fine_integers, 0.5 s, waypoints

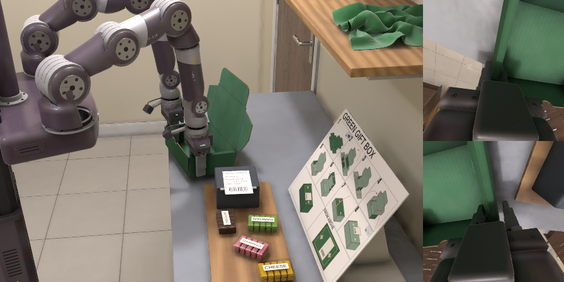R 430 -104 902, 1 2 -100, -2 -100 -2, 40. L 431 118 900, 1 0 -100, -2 -100 0, 14. Base. Camera -74 -1398 1768, 34 80 -49, 92 -40 -2
42968,-10355,90178,-31235,285,-86,4043,43121,11804,89966,31413,-259,96,1392,0,0,0

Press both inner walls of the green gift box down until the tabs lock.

42840,-10334,89660,-31239,277,-83,4025,42936,11914,89313,31470,-274,-181,3994,-2,-9,2
